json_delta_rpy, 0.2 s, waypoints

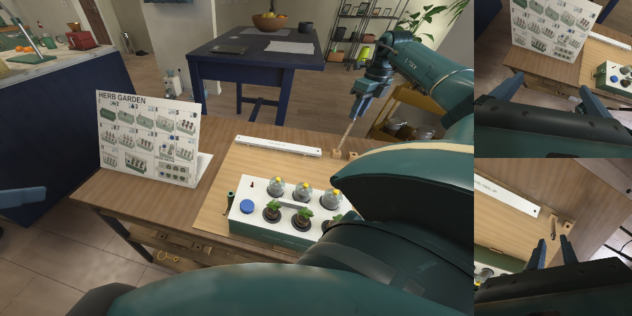R 310 -711 218, 0 0 -100, -19 -98 0, 28. L 429 149 319, 50 -51 -70, -71 -71 1, 110. Base. Head -35 44. Camera 97 -47 533, 59 -42 -69, -58 -82 0

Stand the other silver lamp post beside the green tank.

{"right": {"position": {"x": 0.2, "y": -0.1, "z": -20.7}, "rotation": {"roll": 0.0, "pitch": -0.1, "yaw": 0.0}}, "left": {"position": {"x": 0.1, "y": 0.0, "z": -0.1}}}
